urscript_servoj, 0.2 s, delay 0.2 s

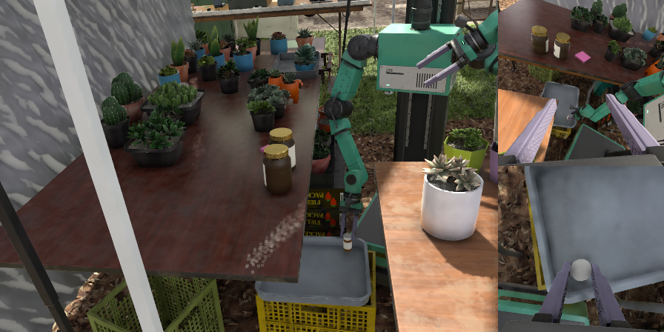R joints 9 24 -76 57 -11 -30 -97, 346 -148 363, 36 2 -93, 6 -100 0, 32. L joints 38 61 -5 124 -66 83 2, 333 82 1026, 20 -78 -59, -83 -46 33, 80. Torso joints 608. Camera 1686 333 1443, -73 -50 -47, -52 85 -10
servoj([0.1617, 0.4184, -1.3211, 0.9958, -0.1884, -0.5289, -1.6975]) # right
rq_move(154) # right
servoj([0.6679, 1.0715, -0.0837, 2.1713, -1.1456, 1.4509, 0.0329]) # left
rq_move(0) # left
set_torso([0.608])

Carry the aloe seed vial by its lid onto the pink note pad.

servoj([0.2061, 0.4322, -1.3478, 1.0687, -0.1040, -0.5863, -1.7718]) # right
rq_move(255) # right
